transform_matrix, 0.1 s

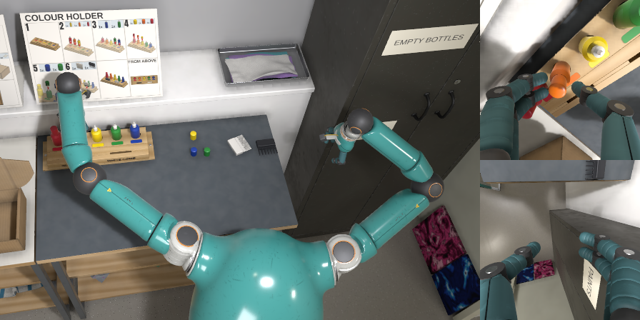R 451 -220 222, 25 6 -97, 94 22 25, 53, tips 0 -36 145, 12 34 147, -12 34 147. L 529 632 112, 4 8 -100, -54 -84 -9, 31, tips 0 24 145, 12 -25 147, -12 -24 146. Base. Camera -494 200 1526, 56 -8 -83, 3 -99 11
right matrix: -0.227 0.942 0.247 0.451 0.974 0.218 0.063 -0.220 0.006 0.255 -0.967 0.222; gripper: 0.053; thumb: 0.000 -0.036 0.145; index: 0.012 0.034 0.147; middle: -0.012 0.034 0.147
left matrix: 0.840 -0.540 0.042 0.529 -0.542 -0.837 0.078 0.632 -0.007 -0.089 -0.996 0.112; gripper: 0.031; thumb: 0.000 0.024 0.145; index: 0.012 -0.025 0.147; middle: -0.012 -0.024 0.146
base: 0.000 0.000 0.000

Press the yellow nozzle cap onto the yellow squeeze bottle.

right thumb: 0.000 -0.035 0.145
left matrix: 0.840 -0.541 0.042 0.529 -0.542 -0.837 0.078 0.631 -0.007 -0.089 -0.996 0.119; gripper: 0.033; thumb: 0.000 0.025 0.146; index: 0.012 -0.024 0.147
